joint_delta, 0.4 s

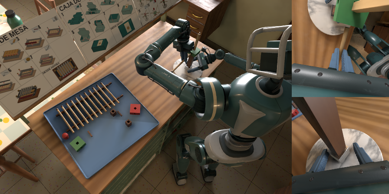R joints 50 13 -67 70 96 -46 -59, 497 118 860, 3 85 -52, 100 -4 0, 67. L joints 84 48 -77 98 -75 98 5, 430 191 1014, -22 -20 -95, -70 -65 30, 9. Torso joints 411. Base. Camera -382 544 1916, 53 -10 -84, -11 -99 4

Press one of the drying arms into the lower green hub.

R497493483477481499499500 L502489497483500508491491 T499 B500500500
